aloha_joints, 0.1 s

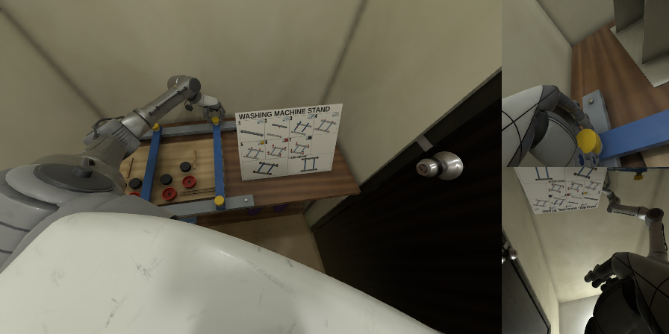R joints -59 13 -19 94 -10 101 -120, 80 -290 192, 44 -35 82, 51 85 9, 104, tips 9 -10 133, 25 112 135, 7 113 135, -11 113 131. L joints 30 51 -24 75 79 -61 -40, 672 450 80, -1 1 -100, -71 70 2, 27, tips 15 -29 134, 25 -72 135, 5 -73 135, -11 -44 66. Torso joints 854. Base. Camera 114 27 718, 49 20 -85, 38 -93 0
[0.520, 0.890, -0.422, 1.302, 1.377, -1.056, -0.695, 0.26, 0.015, -0.029, 0.134, 0.025, -0.072, 0.135, 0.005, -0.073, 0.135, -0.011, -0.044, 0.066, -1.022, 0.220, -0.323, 1.637, -0.179, 1.756, -2.098, 1.00, 0.009, -0.010, 0.133, 0.025, 0.112, 0.135, 0.007, 0.113, 0.135, -0.011, 0.113, 0.131, 0.854, 0.000, 0.000, 0.000]

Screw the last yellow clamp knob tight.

[0.567, 0.883, -0.422, 1.218, 1.483, -1.123, -0.888, 0.12, 0.018, -0.064, 0.120, 0.023, -0.056, 0.130, 0.006, -0.055, 0.128, -0.010, -0.045, 0.063, -1.023, 0.219, -0.323, 1.638, -0.180, 1.756, -2.098, 1.00, 0.009, -0.010, 0.133, 0.025, 0.112, 0.135, 0.007, 0.113, 0.135, -0.011, 0.113, 0.131, 0.854, 0.000, 0.000, 0.001]
